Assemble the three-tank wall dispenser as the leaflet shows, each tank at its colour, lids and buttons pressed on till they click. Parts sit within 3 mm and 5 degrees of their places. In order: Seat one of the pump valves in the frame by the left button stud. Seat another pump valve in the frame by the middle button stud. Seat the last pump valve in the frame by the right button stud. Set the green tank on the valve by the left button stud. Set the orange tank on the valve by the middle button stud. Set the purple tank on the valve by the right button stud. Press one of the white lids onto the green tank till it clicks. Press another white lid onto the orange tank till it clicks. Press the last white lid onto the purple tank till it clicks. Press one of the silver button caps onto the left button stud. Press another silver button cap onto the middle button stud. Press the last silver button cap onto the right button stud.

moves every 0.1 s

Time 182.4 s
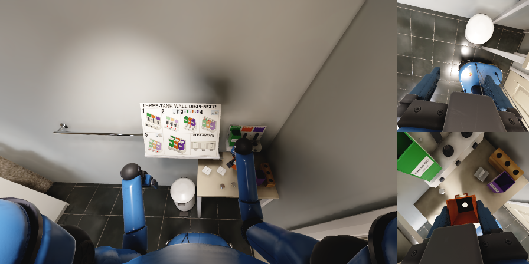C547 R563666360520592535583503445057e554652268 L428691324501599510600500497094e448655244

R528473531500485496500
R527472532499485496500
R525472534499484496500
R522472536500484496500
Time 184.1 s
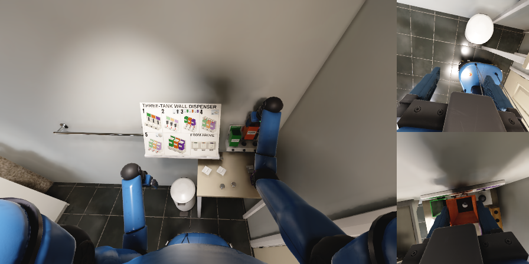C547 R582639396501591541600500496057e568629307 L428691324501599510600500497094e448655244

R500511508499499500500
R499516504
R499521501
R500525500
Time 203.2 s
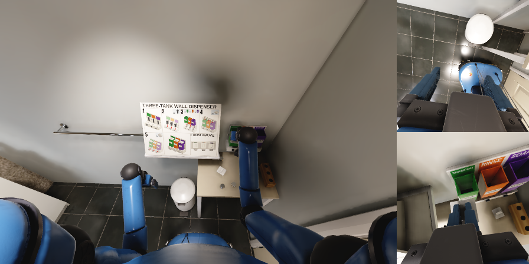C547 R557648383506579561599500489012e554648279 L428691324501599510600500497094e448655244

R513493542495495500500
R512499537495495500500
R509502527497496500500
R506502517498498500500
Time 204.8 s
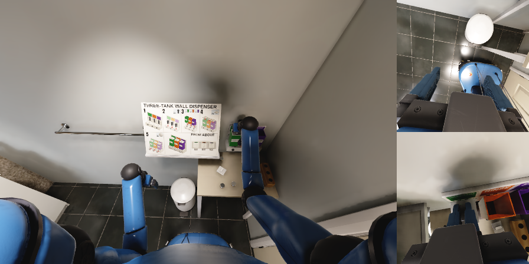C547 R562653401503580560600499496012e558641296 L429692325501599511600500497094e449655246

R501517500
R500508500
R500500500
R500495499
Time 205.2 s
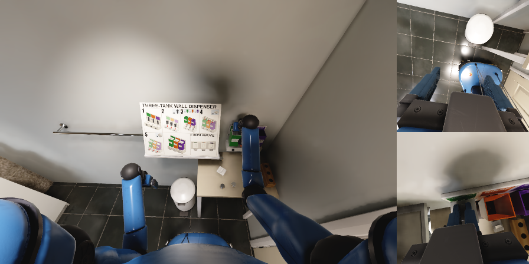C547 R562653399502582557600500497012e557640293 L428692324501600510600500497094e448655243

R500493498
hold
hold
hold
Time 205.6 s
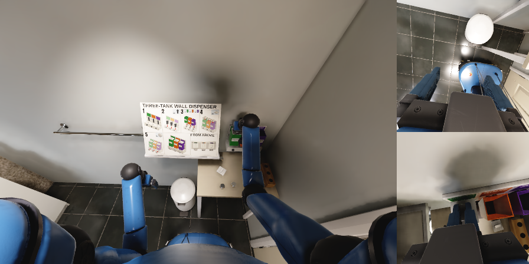C547 R562651399502582557600500497012e558640295 L428691324501599510600500497094e448655244

hold
R500503498
R500505498498500500517
R500504498
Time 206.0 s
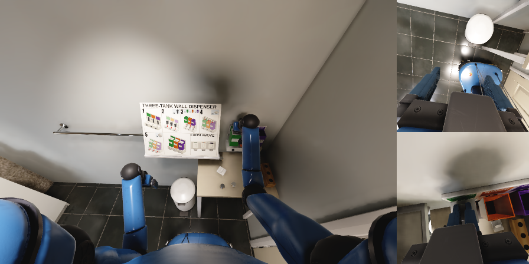C547 R562653399502582557600500497015e557640294 L428691324501599510600500497094e448655244

hold
hold
R500498500
R500490500
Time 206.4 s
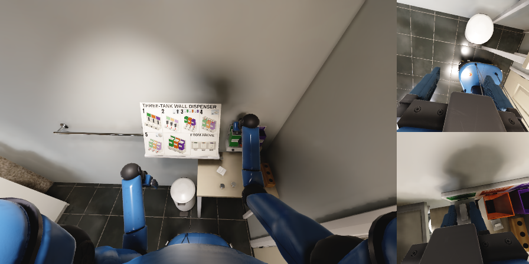C547 R562652399502583556600500497029e557640295 L428691324501599510600500497094e448655244

R500483499500501500505
R499484494500506501500
R499490487499512502500
R498497478499516503500
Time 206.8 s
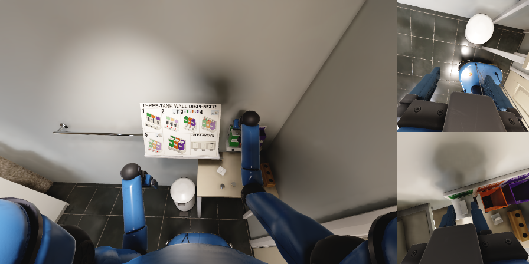C547 R562646395507583555599502484034e556639296 L428691324501599510600500497094e448655244

R496505471500517503500
R496514467500517503500
R496523466500516503500
R496533468501513502500
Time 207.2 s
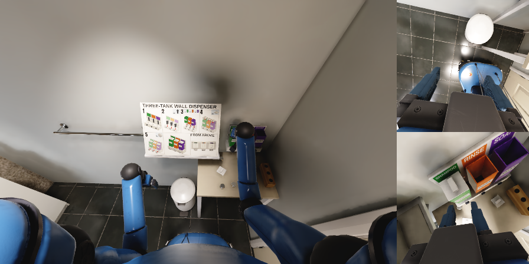C547 R560654380517584552591507460034e554646284 L428691324501599510600500497094e448655244

R496541470501509501500
R495545475501506501500
R494547480502503501500
R494549484
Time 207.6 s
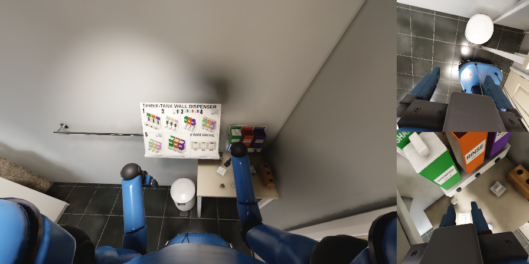C547 R558675370520583553588509453034e553652266 L428691324501599510600500497094e448655244

R493550486501500501500
R490550489
R488550492501500500500
R486549495500502499500
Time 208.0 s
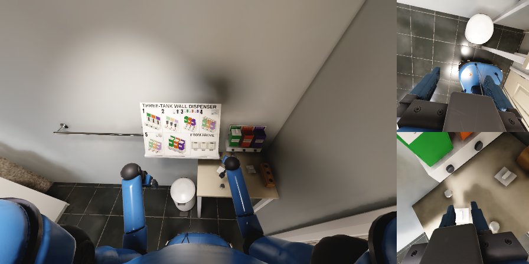C547 R553697366520582553587510452034e553654256 L428691324501599510600500497094e448655244

R484548498499504498500
R483541503497506496500
R484534505496507496500
R488524505497506496500
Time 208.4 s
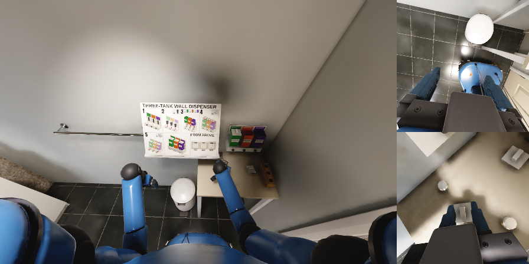C547 R546715367529583547583503444034e550653262 L428691324501599510600500497094e448655244

R492515503498505497500
R496506501
hold
hold
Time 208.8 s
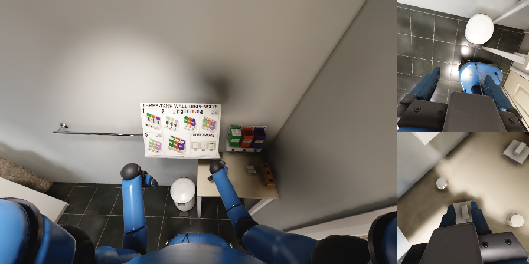C547 R544717367533583546581500441034e548652266 L428691324501599510600500497094e448655244

R501500500
R500501501
R500507501
R500514500
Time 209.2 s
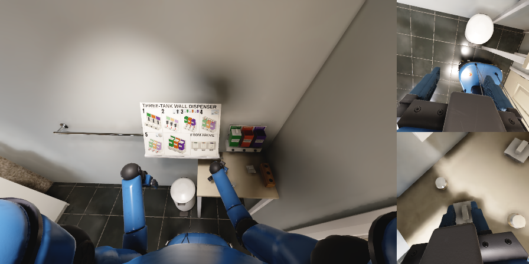C547 R545720368532583546581500441034e548652266 L428691324501599510600500497094e448655244

R500517499
R500515499
R500508500
R500502500
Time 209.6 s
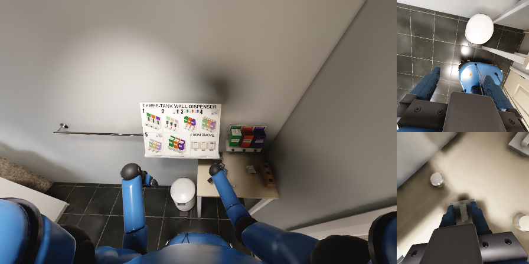C547 R545725368532583546581500442034e548652268 L428691324501599510600500497094e448655244

hold
R500500500499500500465
hold
hold
hold
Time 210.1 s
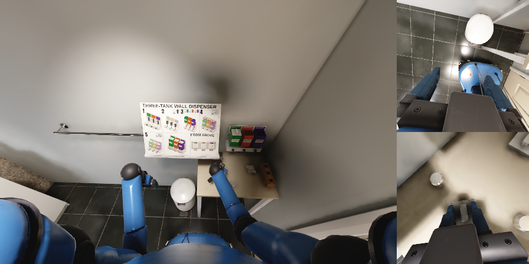C547 R545725368532583545581500441034e548652268 L428691324501599510600500497094e448655244

hold
hold
hold
hold
R500498500
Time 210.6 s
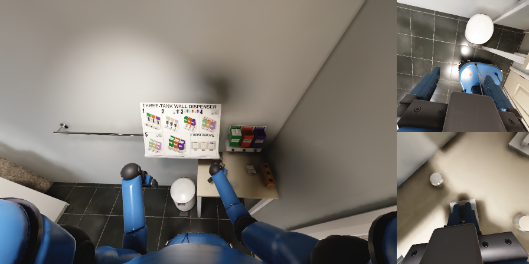C547 R545725368532583545581500442012e548652268 L428691324501599510600500497094e448655244

R501490499
R503480498501499500500
R509469496502497500500
R516461494503495500500
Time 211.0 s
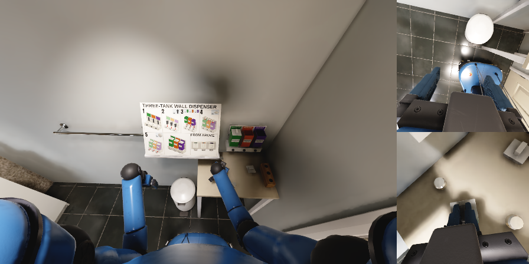C547 R547717367531583547582501443012e550653263 L429692324501599510600500497094e448655244

R521456493504495500500
R523454494504495499500
R523453497504494499500
R523453500503494499500
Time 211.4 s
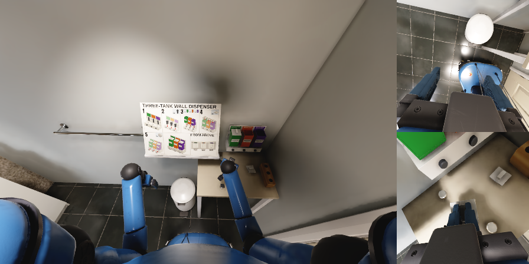C547 R556696364527580554587504451012e553655254 L428691324501599510600500497094e448655244

R522453502502494499500
R522453504502494499500
R522453508502493499500
R521453511502492498500
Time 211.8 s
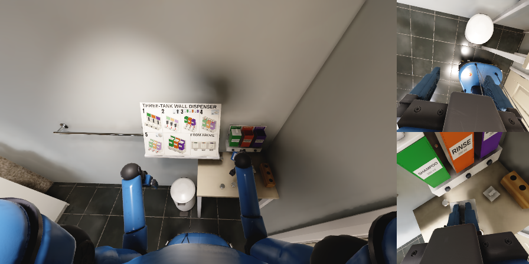C547 R566675366522578559592504460012e555654255 L428691324501599510600500497094e448655244

R521453514502491498500
R520455518501490498500
R520459523501489498500
R519464528500489497500
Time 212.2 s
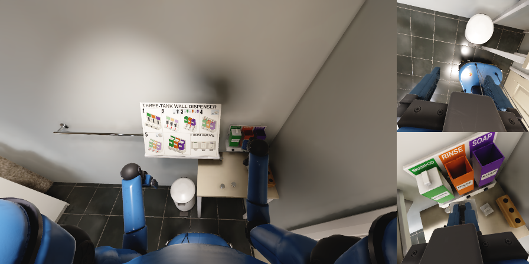C547 R575655374514576564597502475012e558652269 L428691324501599510600500497094e448655244

R517474533498489498500
R513482537496490499500
R509492538494491500500
R505499536493492501500
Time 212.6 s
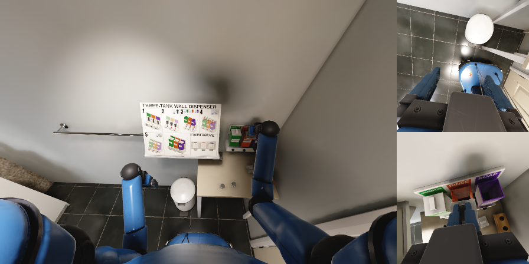C547 R581647390506579561600499491012e564643288 L428691324501599510600500497094e448655244

R502502528495495501500
R501503517497497500500
R500502507
hold
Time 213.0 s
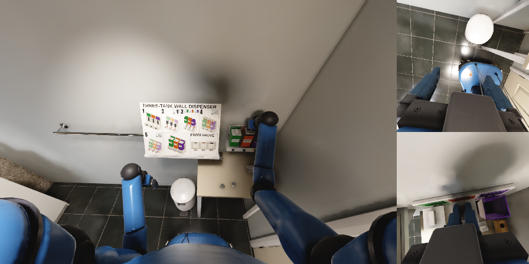C547 R582649399502583556600500497012e566638297 L428692324501599510600500497094e448655244

hold
hold
R499506497499500501500
R499512494
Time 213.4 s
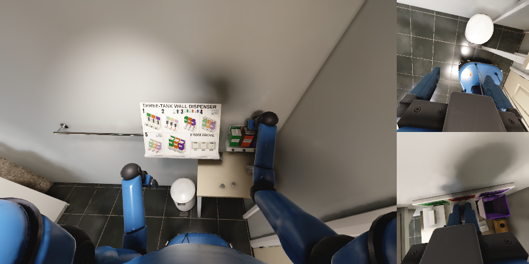C547 R581649398502583556600500497012e566638296 L428691324501599510600500497094e448655244

R500516495
R500517498
R500524499
R500532499
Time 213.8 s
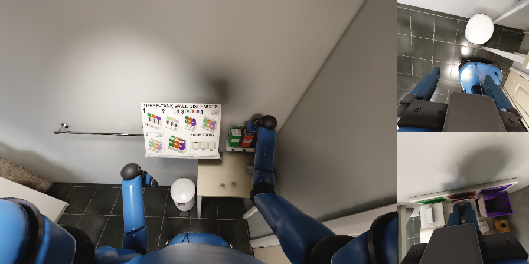C547 R582652399502582558600500497013e566640296 L429692325501599511600500497094e449655246

R501534499
R501532499
R500522499
R500512498
